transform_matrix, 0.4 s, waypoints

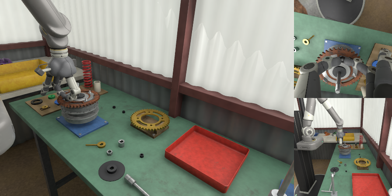R 377 164 881, 0 0 -100, -27 96 -1, 6, tips 0 -17 158, 30 113 166, 0 13 160, -30 116 165. Base. Camera 140 -581 1243, 61 66 -44, 75 -66 5
matrix: -0.962 -0.273 0.002 0.377 -0.273 0.962 -0.005 0.164 0.000 -0.005 -1.000 0.881; gripper: 0.006; thumb: 0.000 -0.017 0.158; index: 0.030 0.113 0.166; middle: 0.000 0.013 0.160; ring: -0.030 0.116 0.165
base: 0.000 0.000 0.000

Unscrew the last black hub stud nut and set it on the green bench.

matrix: -0.470 -0.883 0.000 0.376 -0.883 0.470 -0.004 0.163 0.004 -0.002 -1.000 0.881; gripper: 0.000; thumb: 0.000 -0.011 0.155; index: 0.030 0.114 0.166; middle: 0.000 0.002 0.154; ring: -0.030 0.107 0.170
